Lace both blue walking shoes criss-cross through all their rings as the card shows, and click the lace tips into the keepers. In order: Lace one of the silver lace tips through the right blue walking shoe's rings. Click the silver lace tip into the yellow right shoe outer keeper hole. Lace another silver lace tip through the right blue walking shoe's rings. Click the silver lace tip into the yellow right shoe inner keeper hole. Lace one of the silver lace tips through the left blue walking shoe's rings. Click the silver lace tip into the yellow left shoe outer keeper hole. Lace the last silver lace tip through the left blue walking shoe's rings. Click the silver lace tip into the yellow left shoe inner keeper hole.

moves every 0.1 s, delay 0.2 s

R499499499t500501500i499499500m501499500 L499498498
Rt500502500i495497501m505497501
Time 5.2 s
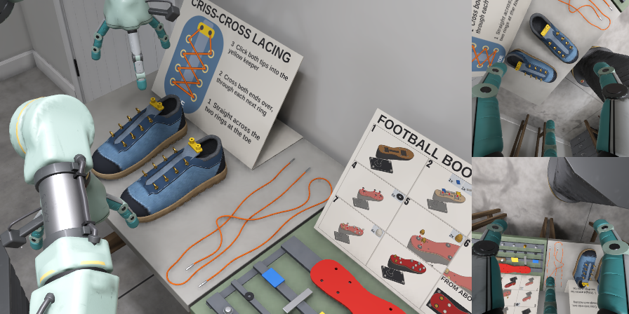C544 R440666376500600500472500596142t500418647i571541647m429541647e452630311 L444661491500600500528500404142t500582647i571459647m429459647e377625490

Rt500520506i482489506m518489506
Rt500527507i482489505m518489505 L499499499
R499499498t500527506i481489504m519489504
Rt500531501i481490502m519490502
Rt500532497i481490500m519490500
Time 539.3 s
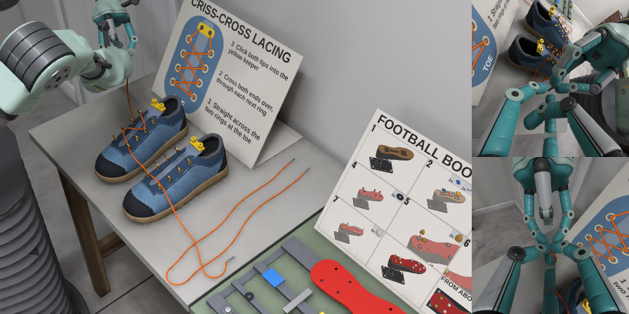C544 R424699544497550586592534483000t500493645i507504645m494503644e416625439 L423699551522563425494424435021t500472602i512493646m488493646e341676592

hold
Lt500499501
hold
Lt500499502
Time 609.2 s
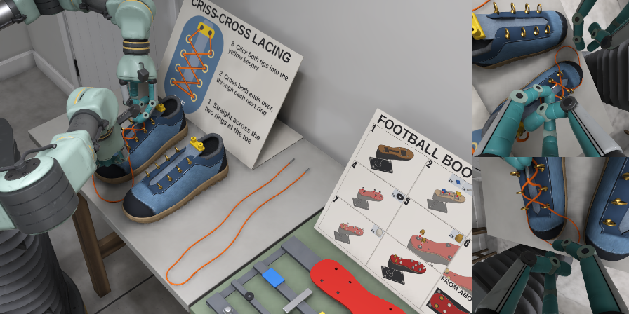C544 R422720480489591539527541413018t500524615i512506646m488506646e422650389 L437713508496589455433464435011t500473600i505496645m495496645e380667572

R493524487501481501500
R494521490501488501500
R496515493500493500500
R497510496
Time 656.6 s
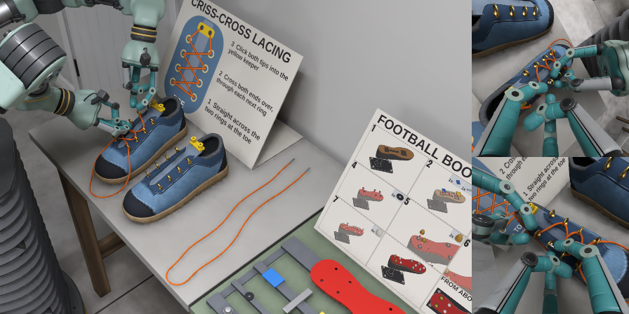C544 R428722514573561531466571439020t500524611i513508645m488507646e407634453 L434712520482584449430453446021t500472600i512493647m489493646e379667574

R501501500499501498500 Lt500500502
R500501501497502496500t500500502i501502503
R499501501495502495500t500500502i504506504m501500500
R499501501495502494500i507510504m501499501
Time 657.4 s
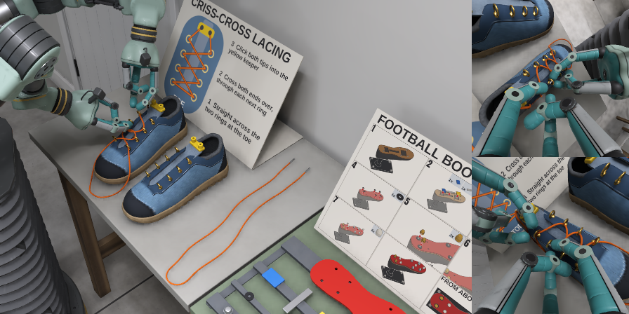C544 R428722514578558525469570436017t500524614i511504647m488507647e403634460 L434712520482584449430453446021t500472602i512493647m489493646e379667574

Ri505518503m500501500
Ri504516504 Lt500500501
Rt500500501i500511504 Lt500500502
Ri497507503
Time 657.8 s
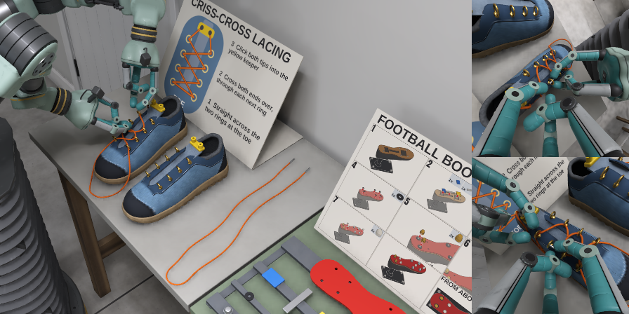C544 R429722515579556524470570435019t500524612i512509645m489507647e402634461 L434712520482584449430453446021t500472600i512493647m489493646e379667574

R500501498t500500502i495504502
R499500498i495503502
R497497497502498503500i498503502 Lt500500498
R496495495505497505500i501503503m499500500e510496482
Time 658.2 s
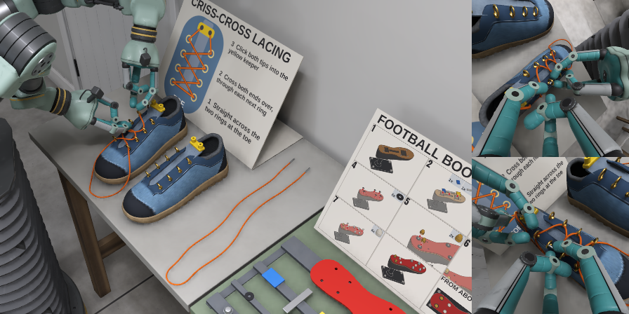C544 R429722514579556523469569435017t500524614i509507646m489507647e402634461 L434712520482584449430453446021t500472602i512493647m489493646e379667574

R496493494506496507500i505504502e514496475
R496493493507496506500i507503501e514497475
R497494495505497504500i509501499e511499482
Ri503498498 Lt500500501
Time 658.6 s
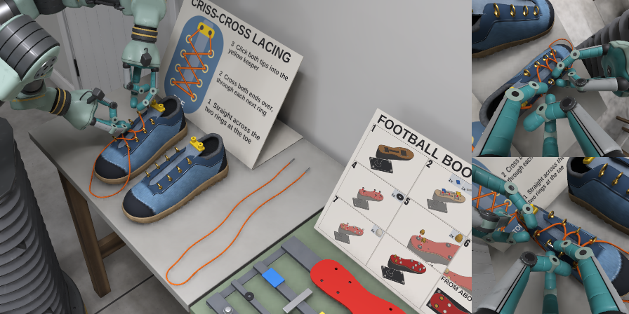C544 R428721513576559527468570437018t500524614i510508648m488507647e404632457 L435713521482584449430452446021t500472600i512493647m489493646e379667574

Ri498498498 Lt500500502
Ri496498499
hold
Ri498499500
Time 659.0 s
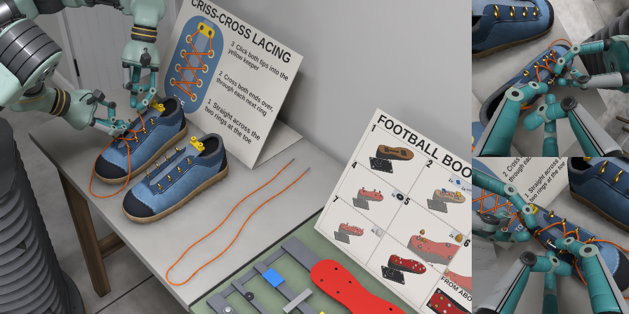C544 R427720513573560532467572439021t500524614i515508647m488507647e406632453 L435712520482584449430453446021t500472601i512493647m489493646e379667574

Lt500500498
hold
hold
hold
R500499499 Lt500500501
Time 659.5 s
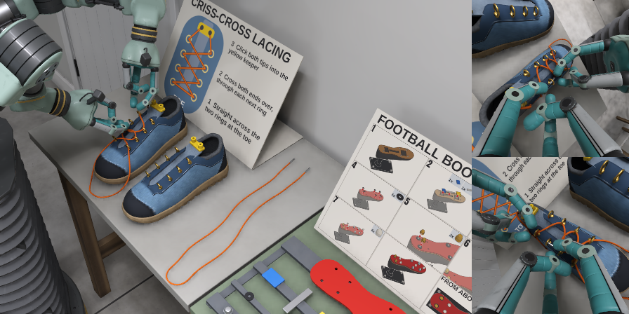C544 R427720513573560532467572439018t500524614i512507646m488507647e406632453 L435713520482584449430453446021t500472600i512493647m489493646e379667574

hold
R500500498 Lt500500501
Lt500500501
Lt500500501
hold
Lt500500498
R499499500498500501500
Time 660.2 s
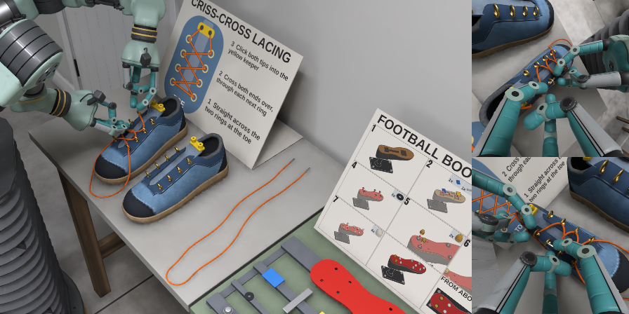C544 R427720512573560532467572439018t500524614i512507646m488507647e406632453 L435713520482584449430453446021t500472602i512493647m489493646e379667574

R500499501494499501500
R500499502490499501500
R501500502489498501500 Lt500500501
R501501501491499501500
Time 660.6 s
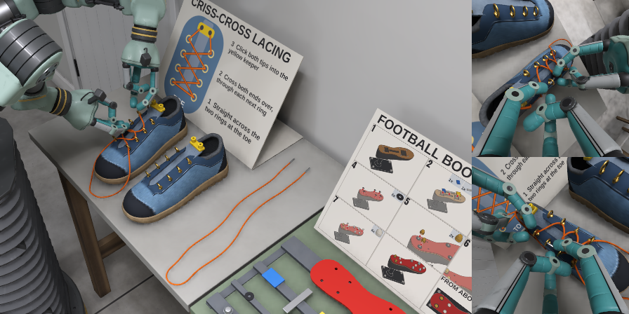C544 R427721513573562530467569436019t500524614i512507646m488507647e406632453 L435713520482584449430453446021t500472600i512493647m489493646e379667574

R501502500494499501500 Lt500500502
R501501499
R501502498
R501501499
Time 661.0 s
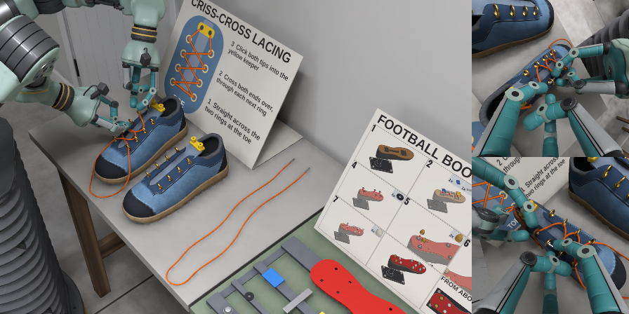C544 R428721513571566524467562429018t500524614i512507646m488507647e404631455 L435713520482584449430453446021t500472602i512493647m489493646e379667574

R501501499 Lt500500498
hold
hold
Ri500501501
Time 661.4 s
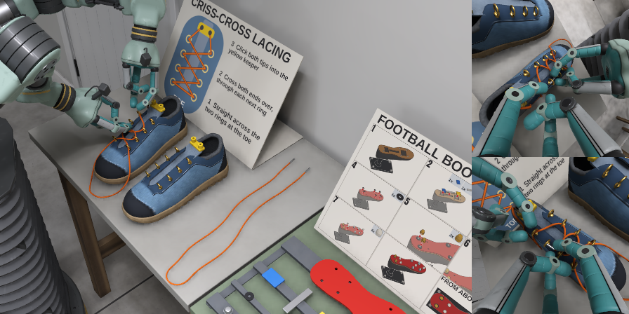C544 R428722513571566524467562429018t500524614i512506646m488507647e405632455 L435713520482584449430453446021t500472601i512493647m489493646e379667574

Ri499502501m501500500 Lt500500501
Rm501501500
Ri499503501 Lt500500502
Ri500502500m508496497
Ri487494494m513493494
Rm513492493
Rm506496497 Lt500500498
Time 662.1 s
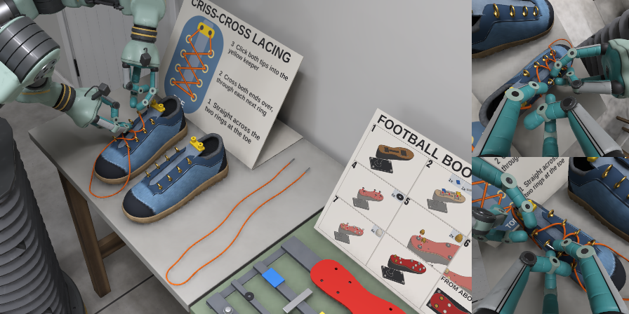C544 R428722513571566524467562429017t500524614i511506647m490506646e405632455 L435713520482584449430453446021t500472602i512493647m489493646e379667574

Ri492497496m507498497
Rm509500496
Rt500500497m512501494
Rm514502492
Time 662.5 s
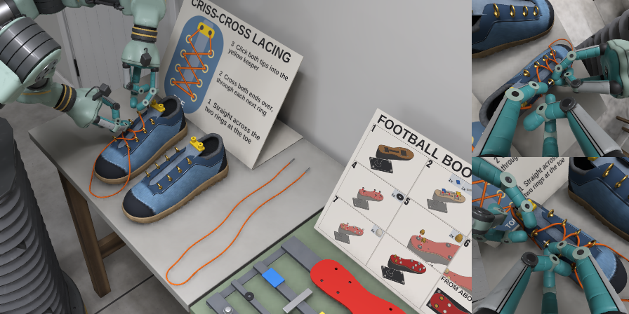C544 R429722513571566524467562429007t500524614i505501644m495500644e405632455 L435713520482584449430453446021t500472601i512493647m489493646e379667574

Rt500500497m516502491 Lt500500501
Rm517503491 Lt500500502
hold
hold
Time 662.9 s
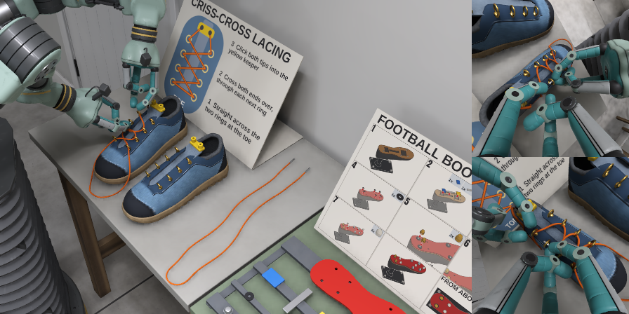C544 R429722513571566524467562429007t500524611i505502644m496502644e405632455 L435713520482584449430453446021t500472601i512493647m489493646e379667574

R500498498499499503500 L499497499
R501497498497498506500 L500495500t500500498
R502495498495496511500 L501492501t500501498
R502494497494496514500 L501490501
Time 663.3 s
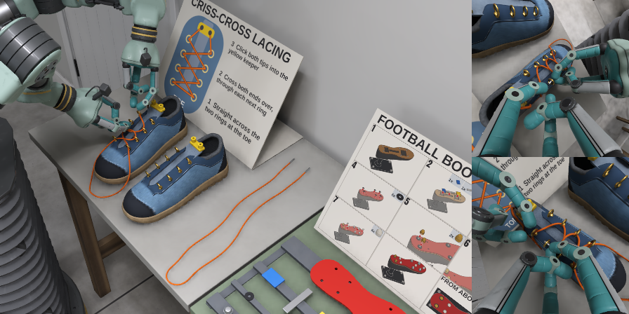C544 R429722513570567524466561428008t500524611i506503644m496503644e405632454 L435712521482584449430453446021t500472602i512493647m489493646e379667574

R502493498493496517500 L501490501
R501493498492496518500e511501479 L501492501
R501494499492496519500e510503483 L500494500t500499501
R501495499492496519500e511507486
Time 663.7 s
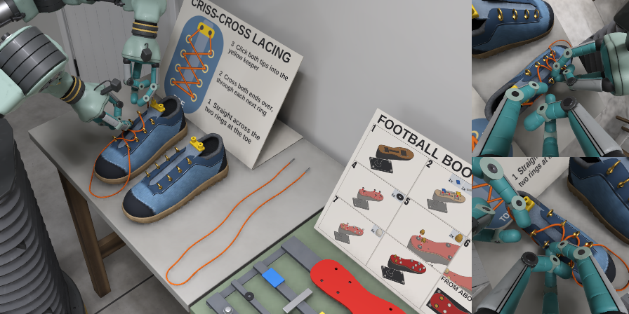C544 R429721513557579521461549423008t500524611i506503644m496503644e409631447 L435710521482584449430453446021t500473600i512493647m489493646e379666574

R502495499492497520500 L499498499t500499502
R502496499493497520500
R502496498493498520500
R501496498494498519500 Lt500501498
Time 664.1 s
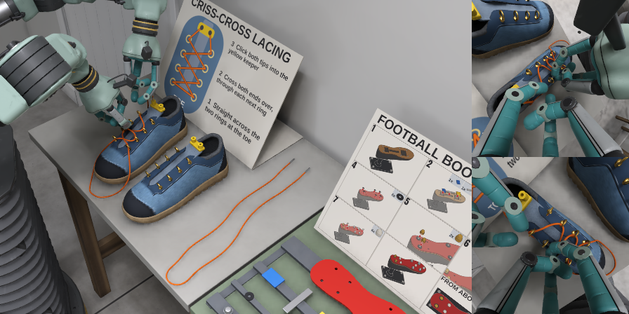C544 R429720512538591515455532417008t500524611i506503644m496503644e412633442 L436709522482584449430453446021t500471602i512493647m489493646e379665573

R499496497497498517500
R499496496500498514500
R498496494503497510500
R497495493505496507500
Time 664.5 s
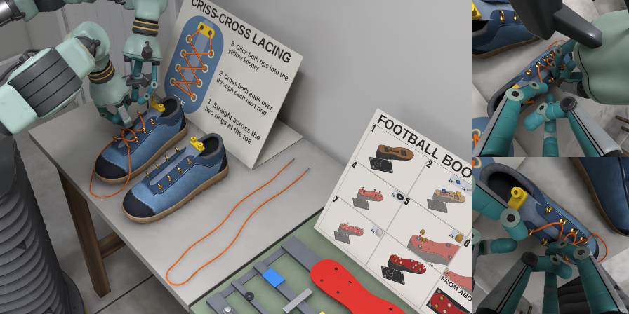C544 R429720512517598510451518415007t500524611i506503644m496503644e416637440 L436709522482584449430453446021t500472601i512493647m489493646e379665573

R496494492507496505500 Lt500500501
R496494493507497503500 Lt500499501
R497495495505498502500 Lt500499502
hold
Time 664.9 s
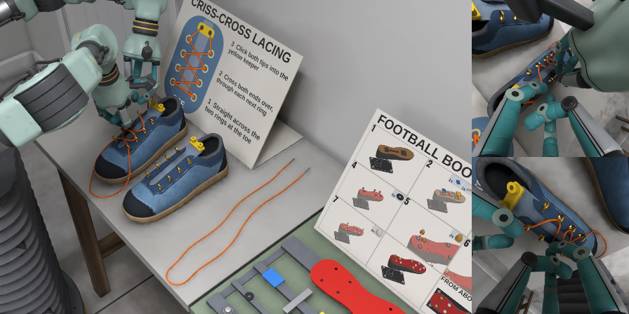C544 R428719510509598515453518414008t500524611i506503645m496503644e419640434 L436709522482584449430453446021t500472601i512493647m489493646e379665573

R499498499
Lt500501498
hold
hold
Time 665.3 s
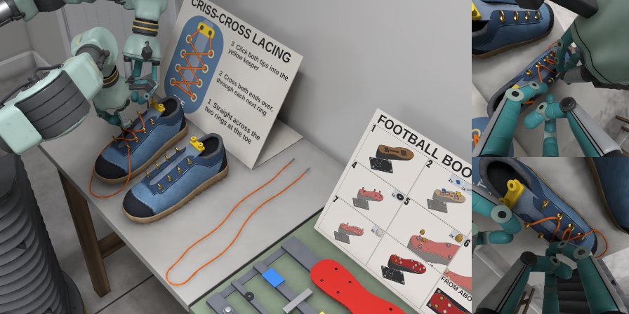C544 R428718509507598520454521414008t500524611i506503645m496503644e420640430 L436709521482584449430453446021t500471603i512493647m489493646e379665573

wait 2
R499498499502500499500 L497498497501498499500t500499501
R500497498505500498500 L495497495503496497500
R501495497511500497500 L492494492505493495500t500499501
R501494496515501497500 L490493490506491493500t500500501
